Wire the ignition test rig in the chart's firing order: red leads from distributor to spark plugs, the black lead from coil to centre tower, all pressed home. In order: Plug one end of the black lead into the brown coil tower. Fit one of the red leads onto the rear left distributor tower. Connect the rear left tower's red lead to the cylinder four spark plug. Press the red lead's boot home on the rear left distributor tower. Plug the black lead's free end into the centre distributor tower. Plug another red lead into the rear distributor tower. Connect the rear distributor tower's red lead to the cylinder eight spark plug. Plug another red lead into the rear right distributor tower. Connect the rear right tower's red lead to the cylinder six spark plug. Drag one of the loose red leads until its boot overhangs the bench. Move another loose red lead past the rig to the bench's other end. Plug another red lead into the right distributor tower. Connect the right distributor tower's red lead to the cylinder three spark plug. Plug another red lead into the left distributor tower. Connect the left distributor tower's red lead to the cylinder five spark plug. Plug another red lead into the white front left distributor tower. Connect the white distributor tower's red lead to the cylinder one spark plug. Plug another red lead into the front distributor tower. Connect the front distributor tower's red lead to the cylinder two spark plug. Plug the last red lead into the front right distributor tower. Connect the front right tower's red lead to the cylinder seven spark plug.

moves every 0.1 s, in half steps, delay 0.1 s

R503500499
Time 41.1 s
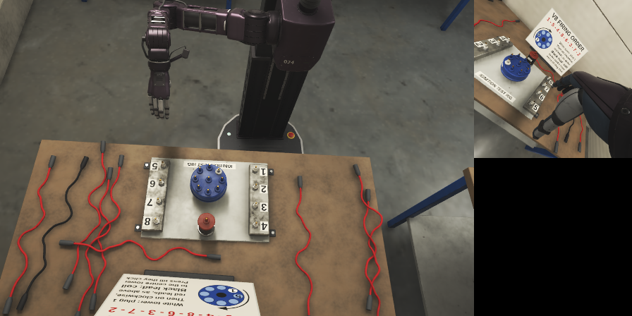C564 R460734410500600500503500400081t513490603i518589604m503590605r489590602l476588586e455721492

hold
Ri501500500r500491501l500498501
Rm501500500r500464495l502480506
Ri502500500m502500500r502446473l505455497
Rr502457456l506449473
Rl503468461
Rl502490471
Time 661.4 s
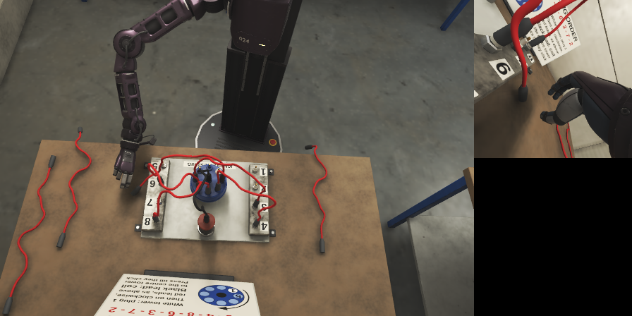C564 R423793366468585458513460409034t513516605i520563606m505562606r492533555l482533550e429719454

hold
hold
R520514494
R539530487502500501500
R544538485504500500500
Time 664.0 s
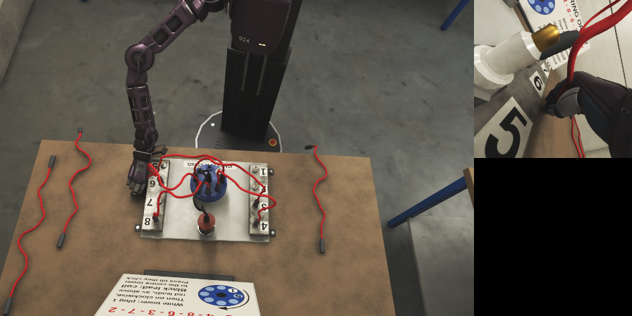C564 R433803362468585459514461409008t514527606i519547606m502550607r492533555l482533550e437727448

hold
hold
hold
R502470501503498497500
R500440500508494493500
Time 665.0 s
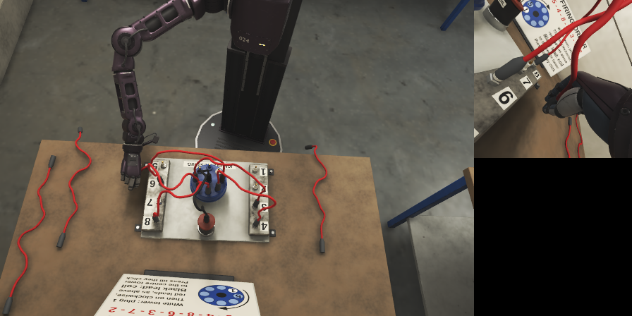C564 R432786362484593467520471407008t512529606i519547606m501551608r492533555l482533550e429710449

R501434513524480476500
R505448528526480477500e493456506
R507466547526478477500e490474513
R510484561529478476500e488492521
R515492564527478475500
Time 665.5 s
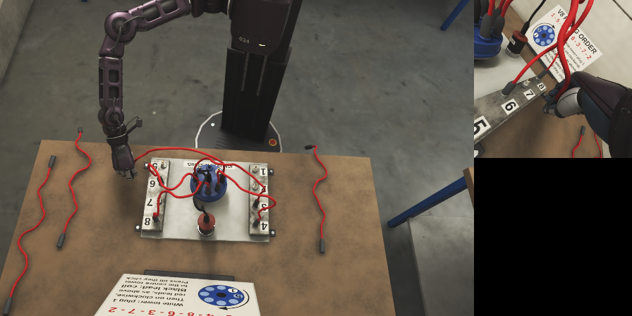C564 R433773367508599487533485407008t511529605i519547606m501551608r492533555l482533550e427697449

R527500563528480477500
R542502558525480478500
R566504543523482482500e499508502
R583510525517488486500e503512493
R577524509510494492500e508516486
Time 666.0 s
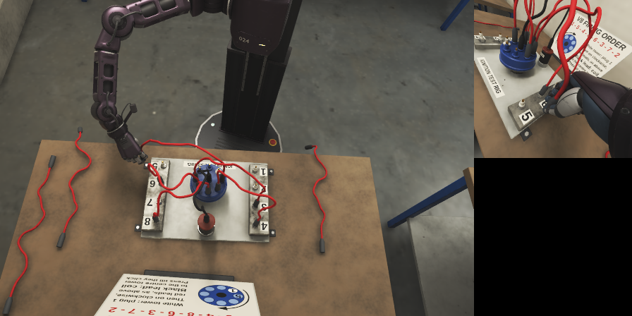C564 R444772383528595513548498412008t511529605i519547606m501551608r492533555l482533550e425697452

R559538505
R531532503
R514518502
R502506501
R503504499
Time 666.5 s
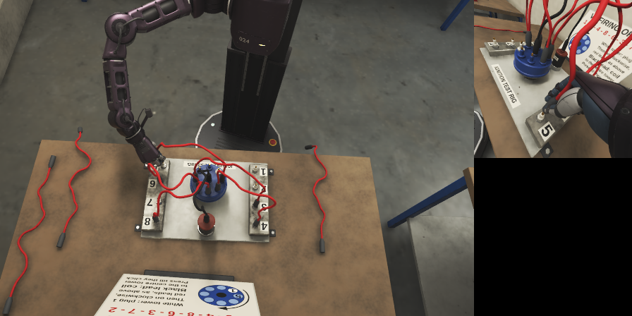C564 R454779384530594517549500413008t511529605i519547606m501551608r492533555l482533550e427700450

hold
hold
hold
hold
R505508509489500504500
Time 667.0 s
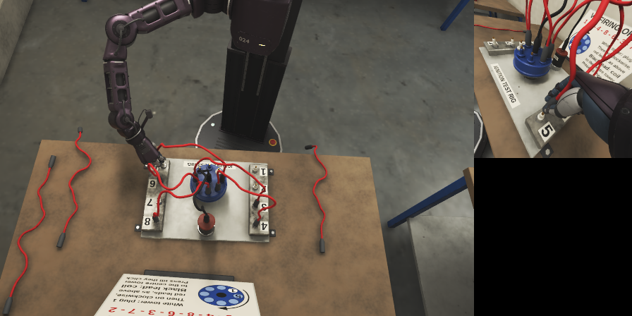C564 R454779383530594517549500413007t511529605i519546606m501551608r492533555l482533550e427701449

R509518515480500506500
R509522515477500507500
R505520509480500506500
R503516503487500505500
R501512503
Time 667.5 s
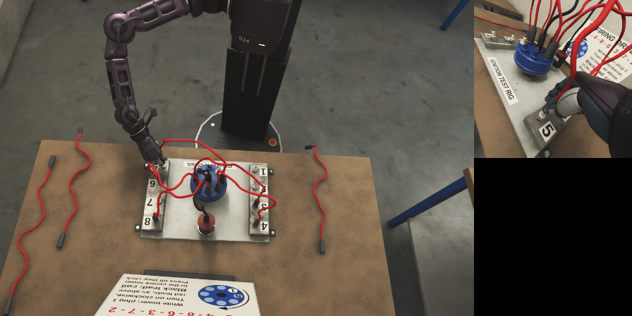C564 R455784385526597503549489414007t511529605i519546606m501551608r492533555l482533550e425704455

R501506503
R502504501
hold
R504502500
R503500499
